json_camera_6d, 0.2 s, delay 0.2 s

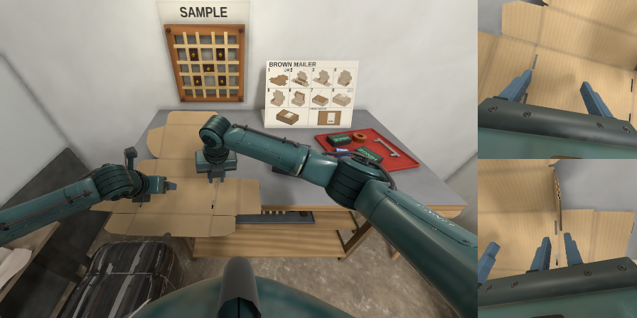R -72 62 594, -9 60 79, 98 -8 17, 24. L -256 89 594, 3 19 98, 100 -1 -2, 87. Base. Head 0 42. Camera 1350, 0 -74 -67
{"right": {"position": [-0.072, 0.062, 0.594], "rotation": [-0.162, -0.797, 0.582, 0.982, -0.075, 0.171], "gripper": 0.024}, "left": {"position": [-0.256, 0.089, 0.594], "rotation": [-0.008, -0.981, 0.192, 1.000, -0.013, -0.023], "gripper": 0.087}, "base": [0.000, 0.000, 0.000], "head": [-0.001, 0.735]}

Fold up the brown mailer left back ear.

{"right": {"position": [-0.083, 0.079, 0.572], "rotation": [-0.118, -0.801, 0.587, 0.991, -0.054, 0.125], "gripper": 0.040}, "left": {"position": [-0.303, 0.075, 0.584], "rotation": [-0.244, -0.915, 0.322, 0.960, -0.275, -0.054], "gripper": 0.051}, "base": [0.000, 0.000, 0.000], "head": [0.000, 0.735]}
